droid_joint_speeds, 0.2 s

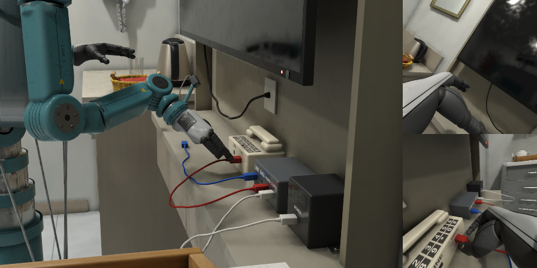R joints -1 13 -14 112 -42 -89 141, 425 -361 50, 69 -19 -70, -33 -94 -6, 11, tips 15 29 125, 15 66 125, 6 44 73. L joints -27 18 -4 139 42 -18 49, 380 137 227, 47 -86 -18, -88 -45 -11, 96, tips 15 12 123, 21 -106 124, 4 -106 125. Torso joints 292. Base. Camera -257 -1345 405, 51 82 -25, 85 -53 0

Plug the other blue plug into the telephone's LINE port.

[-0.19, 0.12, -0.09, 0.33, 0.06, 0.10, -0.18, 0.88, 0.000, 0.000, 0.000, 0.000, 0.000, 0.000, 0.000, 0.000, 0.000, 0.00, 0.00, 0.00, 0.00, 0.00, 0.00, 0.00, 0.00, 0.000, 0.000, 0.000, 0.000, 0.000, 0.000, 0.000, 0.000, 0.000, 0.000, 0.000, 0.000, 0.00]
